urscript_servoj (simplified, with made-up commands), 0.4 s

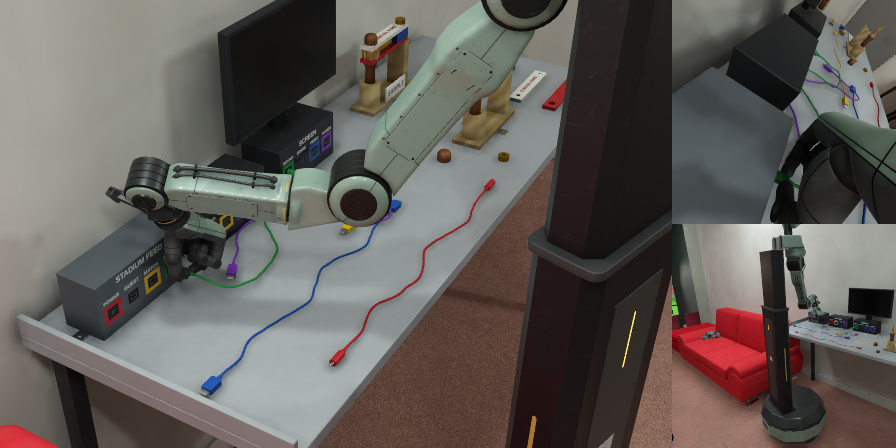R joints -41 27 69 -23 -110 118, 528 290 34, -3 17 -98, 14 -97 -17, 0, tips 21 43 128, 25 68 130, 8 54 76, -13 52 68. Torso joints 720. Base. Camera -641 1056 1073, 60 -58 -56, -70 -72 0
servoj([-0.7198, 0.4633, 1.1997, -0.4089, -1.9130, 2.0569])
rq_move(255)
set_thumb([0.021, 0.043, 0.128])
set_index([0.025, 0.068, 0.130])
set_middle([0.008, 0.054, 0.076])
set_ring([-0.013, 0.052, 0.068])
set_torso([0.720])
set_base([0.000, 0.000, 0.0000])

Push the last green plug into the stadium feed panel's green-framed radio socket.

servoj([-0.7106, 0.5020, 1.1349, -0.4050, -1.8939, 2.0738])
set_thumb([0.027, 0.069, 0.113])
set_index([0.031, 0.044, 0.114])
set_middle([0.008, 0.053, 0.076])
set_base([0.000, 0.000, 0.0002])
